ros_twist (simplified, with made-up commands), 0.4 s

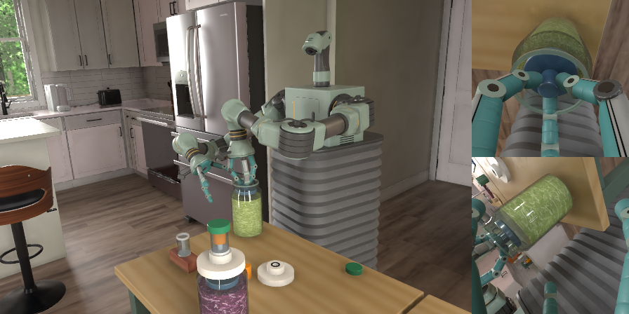R 465 -65 137, -22 78 -59, -75 -52 -41, 142, tips 0 -82 147, 71 41 147, -71 41 147. L 424 80 187, -6 8 -99, 68 -73 -10, 18, tips 0 15 146, 15 -10 146, -15 -9 146. Base. Camera 994 1159 597, -43 -86 -26, -89 46 -5

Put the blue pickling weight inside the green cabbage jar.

right_twist: {linear: {x: 0.000, y: 0.000, z: 0.000}, angular: {x: 0.00, y: 0.00, z: 0.00}}
right_gripper: {position: 0.142}
right_thumb: {thumb_x: 0.000, thumb_y: 0.000, thumb_z: 0.000}
right_index: {index_x: 0.000, index_y: 0.000, index_z: 0.000}
right_middle: {middle_x: 0.000, middle_y: 0.000, middle_z: 0.000}
left_twist: {linear: {x: -0.001, y: 0.001, z: -0.009}, angular: {x: 0.00, y: 0.00, z: 0.00}}
left_gripper: {position: 0.003}
left_thumb: {thumb_x: 0.000, thumb_y: 0.010, thumb_z: 0.007}
left_index: {index_x: 0.012, index_y: -0.005, index_z: 0.009}
left_middle: {middle_x: -0.010, middle_y: -0.009, middle_z: 0.007}
cmd_vel: {linear: {x: 0.000, y: 0.000}, angular: {z: 0.000}}
